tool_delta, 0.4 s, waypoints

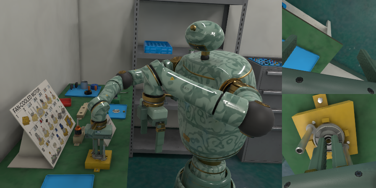R -156 616 966, -1 100 0, -100 -1 -1, 11. L 50 402 713, 0 100 0, 35 0 -94, 110. Base. Camera 672, 2 33 94, 100 -5 0

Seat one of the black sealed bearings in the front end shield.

R499500506500499500500 L498500501500500500500 B500500500
